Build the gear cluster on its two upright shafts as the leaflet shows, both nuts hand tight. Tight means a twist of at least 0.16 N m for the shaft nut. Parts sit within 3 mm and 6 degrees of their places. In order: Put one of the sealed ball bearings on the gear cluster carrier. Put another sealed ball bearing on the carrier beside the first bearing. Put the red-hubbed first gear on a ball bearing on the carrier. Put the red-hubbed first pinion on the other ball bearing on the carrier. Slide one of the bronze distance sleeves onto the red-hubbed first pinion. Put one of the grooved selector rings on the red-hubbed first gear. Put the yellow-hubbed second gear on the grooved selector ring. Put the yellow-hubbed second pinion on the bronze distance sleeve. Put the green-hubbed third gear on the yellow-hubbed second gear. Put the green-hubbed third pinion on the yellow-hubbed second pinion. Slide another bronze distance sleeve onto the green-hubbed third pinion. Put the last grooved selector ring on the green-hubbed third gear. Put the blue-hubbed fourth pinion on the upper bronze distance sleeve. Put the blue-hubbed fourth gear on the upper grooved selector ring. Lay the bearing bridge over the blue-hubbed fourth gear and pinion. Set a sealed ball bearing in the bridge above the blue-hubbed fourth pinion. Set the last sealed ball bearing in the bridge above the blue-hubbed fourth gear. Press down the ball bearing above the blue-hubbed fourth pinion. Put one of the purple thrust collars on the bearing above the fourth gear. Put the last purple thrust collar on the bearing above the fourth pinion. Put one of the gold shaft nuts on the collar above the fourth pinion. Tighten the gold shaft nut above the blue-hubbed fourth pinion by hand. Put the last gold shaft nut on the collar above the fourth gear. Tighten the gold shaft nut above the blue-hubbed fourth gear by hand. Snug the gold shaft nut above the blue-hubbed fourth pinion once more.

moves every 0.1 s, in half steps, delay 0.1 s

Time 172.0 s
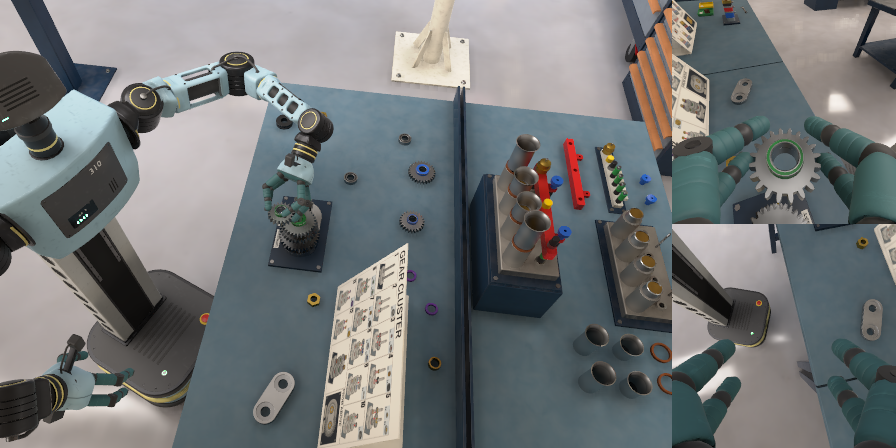C557 R398738321516586548595500468079t519452631i519548631m481548631r481452631e322724308 L475751427462550422410500544027t518524629i519481629m481464631r481538631e440731522

L545496640500522500500e507492494
L537502610502518501500
L523502576502514501500
L510502542
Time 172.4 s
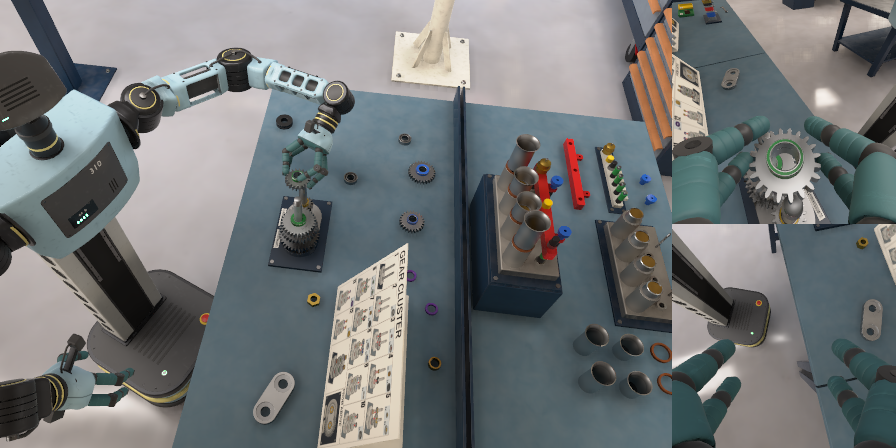C557 R398738321516586548595500468079t519452631i519548631m481548631r481452631e322724308 L483750452453550427416500554027t518524629i519481629m481464631r481538631e439730523

hold
hold
hold
hold
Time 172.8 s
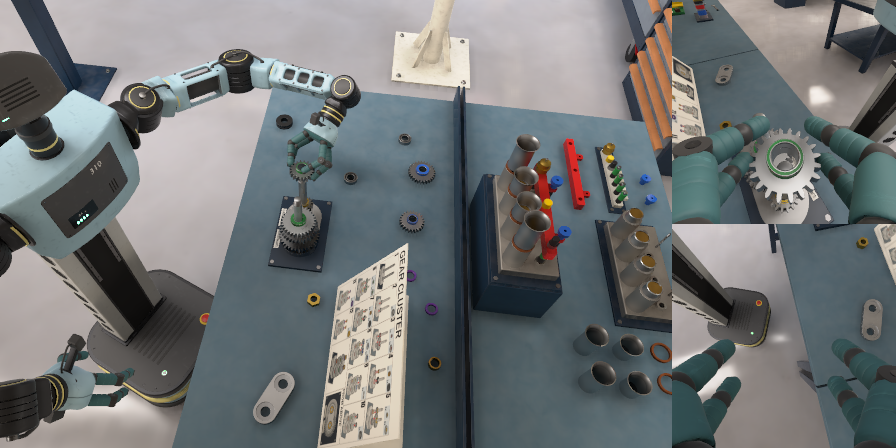C557 R398738321516586548595500468079t519452631i519548631m481548631r481452631e322724308 L485750457450550429418500557027t518524629i519481629m481464631r481538631e440730522

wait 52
L497504501
L497512501
L496524500
L496536500
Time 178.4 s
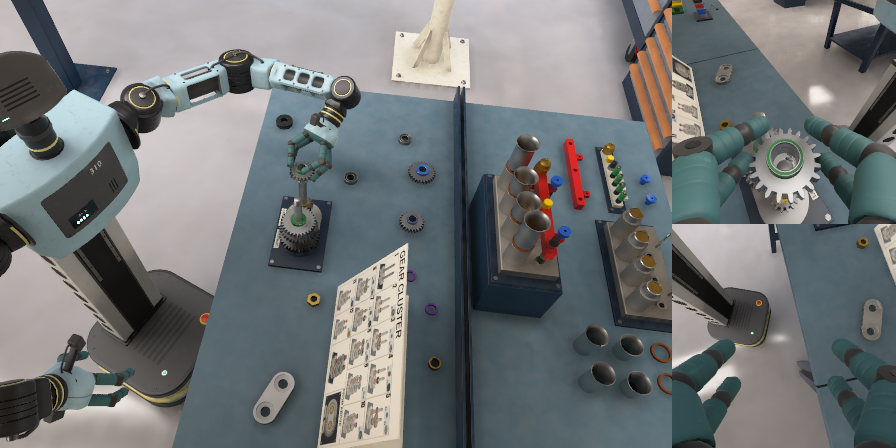C557 R398738321516586548595500468079t519452631i519548631m481548631r481452631e322724308 L485751457450550429418499557027t518524629i519481629m481464631r481538631e440730522

L496546500
L497554501
L497570501
L497584501
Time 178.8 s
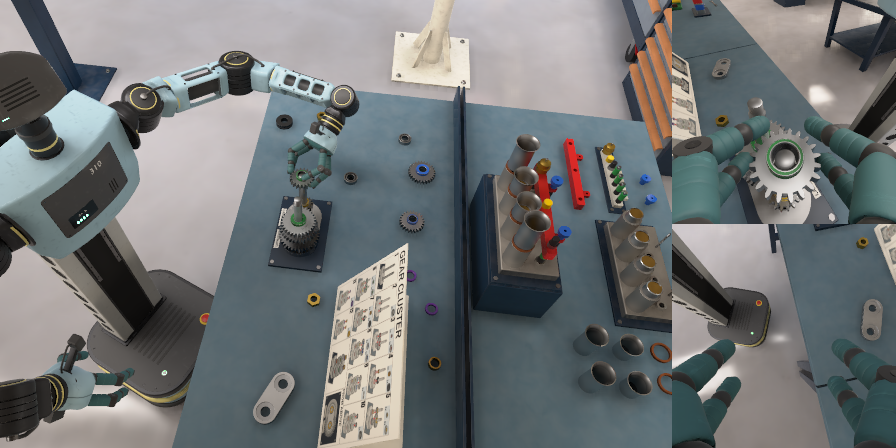C557 R398738321516586548595500468079t519452631i519548631m481548631r481452631e322724308 L485759457450550429418499557027t518524629i519481629m481464631r481538631e440732522

L497588501
L497580501501500498500
L496562500
L497544501
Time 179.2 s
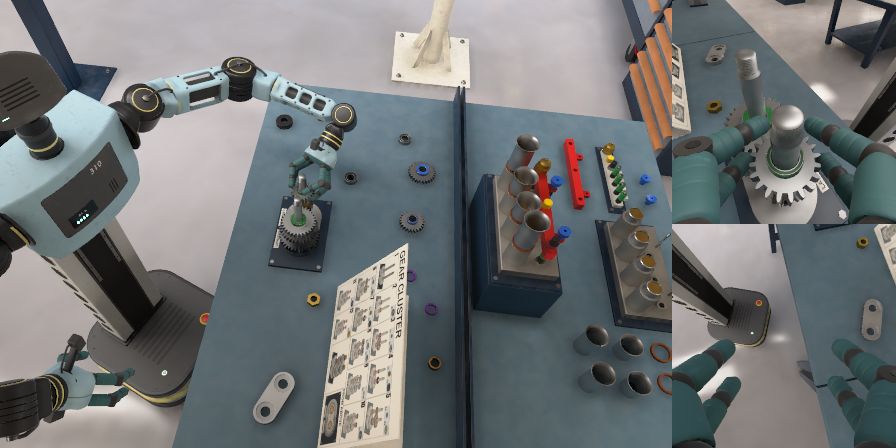C557 R398738321516586548595500468079t519452631i519548631m481548631r481452631e322724308 L485774457450550429418500558027t518524629i519481629m481464631r481538631e440736521

L497526501
L497514501t500501500i500499500r500483498
L497506501t500509502i500490502m500507500r500492500
Lt500522503i500473504m500489502r500509502
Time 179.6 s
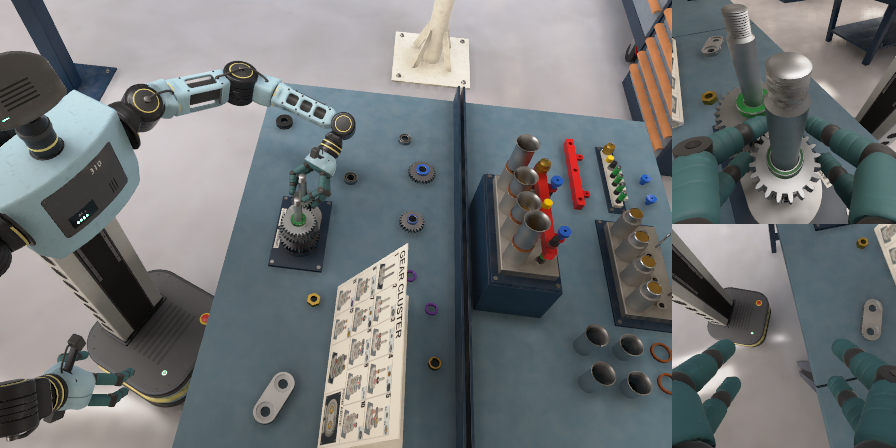C557 R398738321516586548595500468079t519452631i519548631m481548631r481452631e322724308 L485781457450550429418500558028t518524629i519481629m481464631r481538631e440738520

Lt500532502i500462502m500477500r500521500
Lt500525500i500468500m500475499r500523499
Lt500516498m500483498r500516498
Lt500506499m500493499r500507499
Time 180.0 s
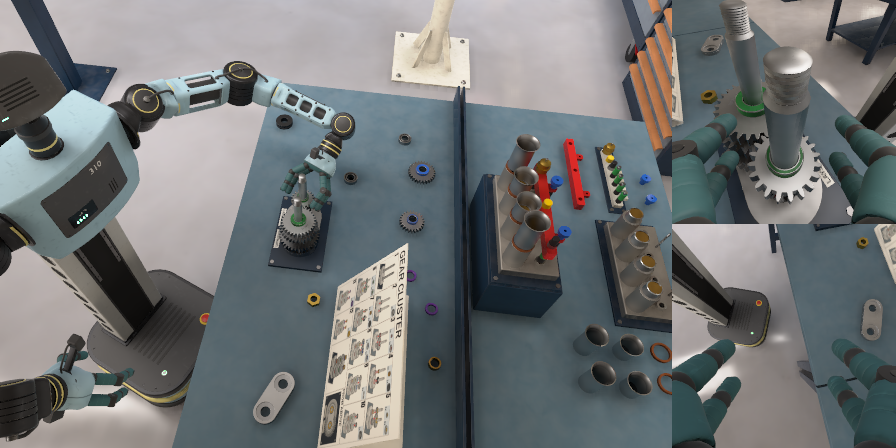C557 R398738321516586548595500468079t519452631i519548631m481548631r481452631e322724308 L485781457450550429418500557091t518554632i519448633m481446632r481554632e440738520

hold
hold
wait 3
L496498498
hold
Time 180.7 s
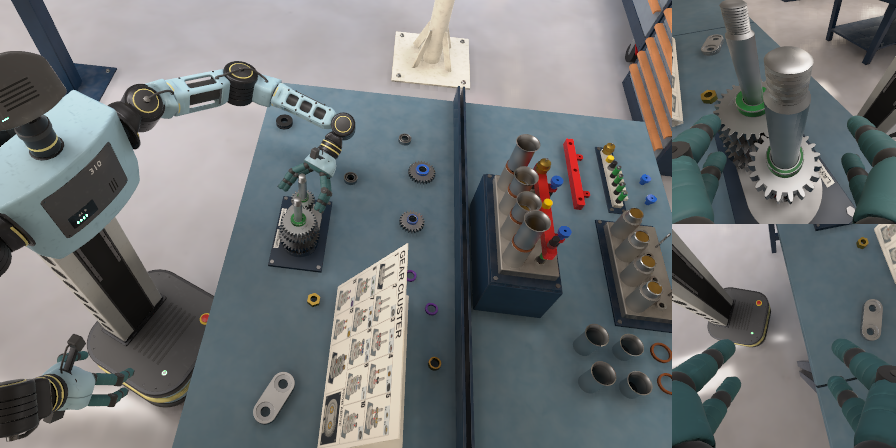C557 R398738321516586548595500468079t519452631i519548631m481548631r481452631e322724308 L485781457450550429418500557105t518560631i519440631m481439631r481561631e440738520

hold
hold
L497488501
L499474502
L500450504
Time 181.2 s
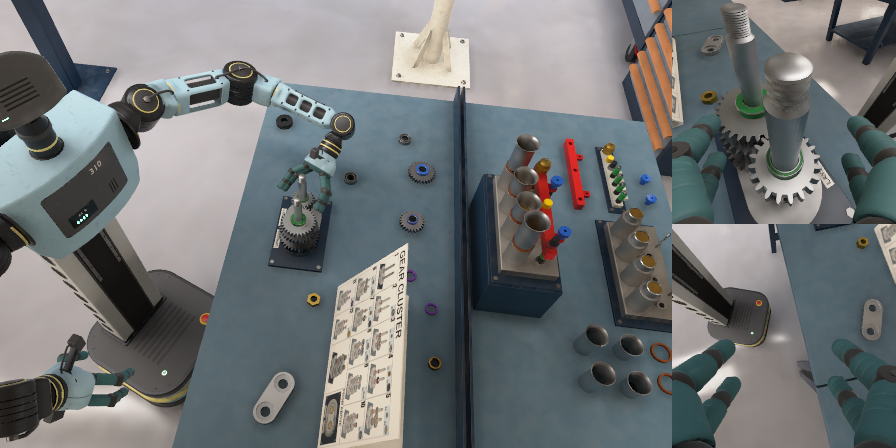C557 R398738321516586548595500468079t519452631i519548631m481548631r481452631e322724308 L485780457450550429418500557105t518560631i519440631m481439631r481561631e440738520

L501430507
L503414508e502472505
L503408508
L507406503
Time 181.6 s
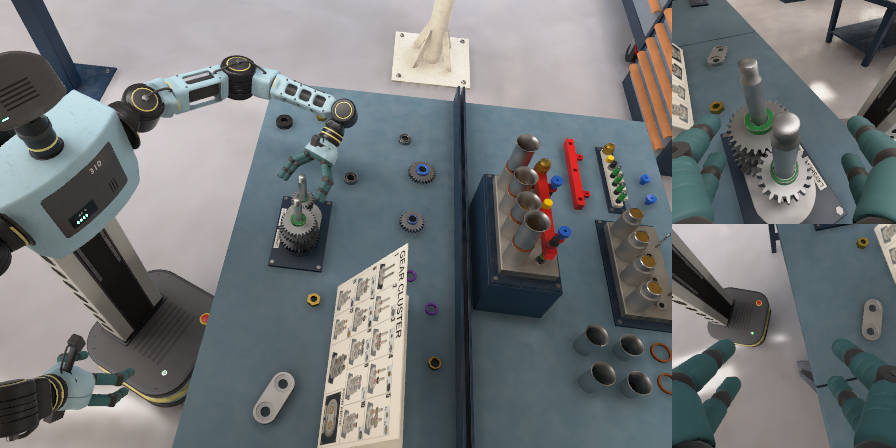C557 R398738321516586548595500468079t519452631i519548631m481548631r481452631e322724308 L485768458451551429418500557105t518560631i519440631m481439631r481561631e440735521

L514404498497496501500
L536406479497488501500
L556410457500480500500t500494500i500506500m500505500r500494500
L571418429500474500500t500488500i500512500m500512500r500488500
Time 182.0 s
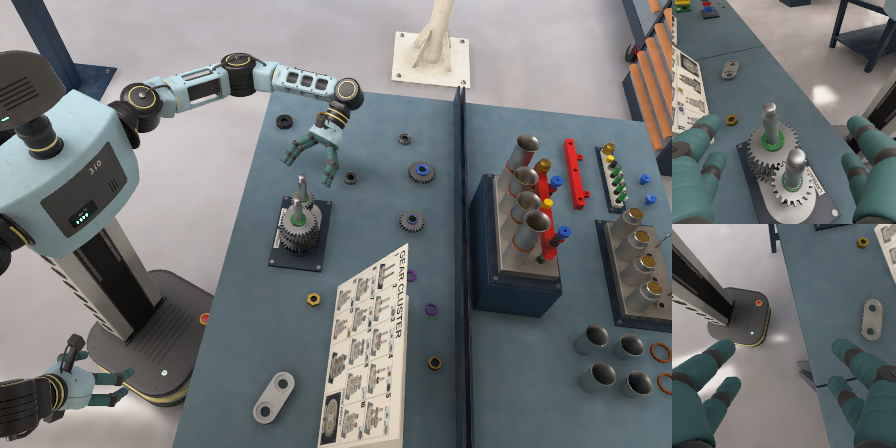C557 R398738321516586548595500468079t519452631i519548631m481548631r481452631e322724308 L490751456453550427416500554104t518560631i519440631m481439631r481561631e442731520

L573424403500468500500t500488500r500488500
L565436382498464499500t500489500i500511500m500511500r500489500
L556446369498462499500t500488500i500511500m500511500r500488500e530480441
L540456360498464499500t500488500i500511500m500511500r500488500
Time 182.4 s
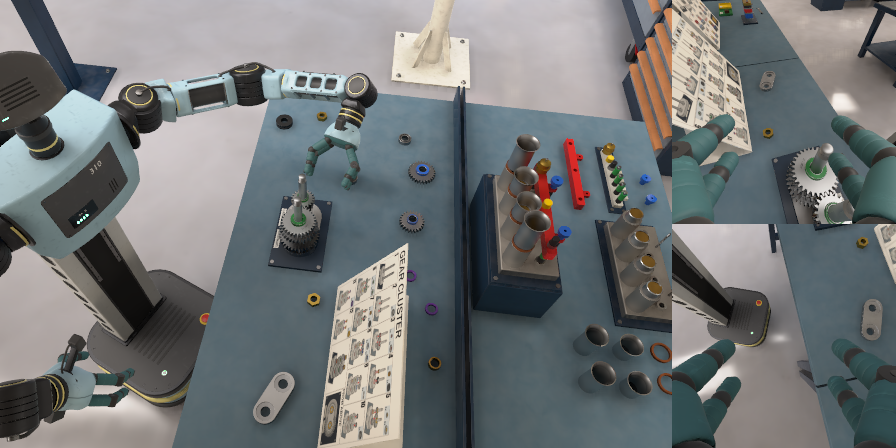C557 R399738321516586548595500468079t519452631i519548631m481548631r481452631e322723308 L503739439467550420407499538077t518545631i519453631m481452631r481547631e449729508

L528464353499464497500t500489500i500511500m500511500r500488500
L513474348499464497500t500494500i500511500m500511500r500488500
L501482345499464497500t500495500i500506500m500510500r500495500
L485488347498464499500t500496500i500505500m500505500r500495500
